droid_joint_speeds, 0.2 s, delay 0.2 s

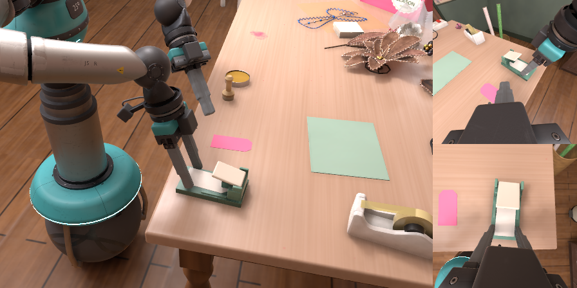R joints 106 69 -118 104 79 -62 43, 454 -332 30, 32 -4 -95, -9 -100 1, 44. L joints 88 8 -95 97 47 -50 56, 457 -206 96, 50 -58 -65, -76 -65 0, 0. Torso joints 104. Camera 594 -892 581, -13 76 -64, 98 19 3

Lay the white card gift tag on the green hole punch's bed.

[0.00, 0.00, 0.00, 0.00, 0.00, 0.00, 0.00, 0.26, 0.00, 0.00, 0.00, 0.00, 0.00, 0.00, 0.00, 1.00, 0.000]
